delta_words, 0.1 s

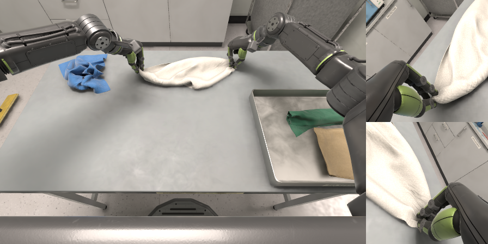R 203 489 582, -1 100 2, -70 -2 72, 0, tips 17 37 124, 25 47 125, 6 47 124, -10 41 57, -22 41 51. L -165 452 519, 2 100 2, -38 3 -92, 0, tips 15 -35 126, 27 -49 125, 6 -50 127, -10 -43 56, -22 -41 51. Base. Head 0 58. Camera 1325, 0 85 53, 100 0 0

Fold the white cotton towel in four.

R right 1 down 2 tipaway 0t502528487i493487494m498488493r500502499l500501499 L right 0t504466485i493513494m498517491r500500500l500500500 B500500500
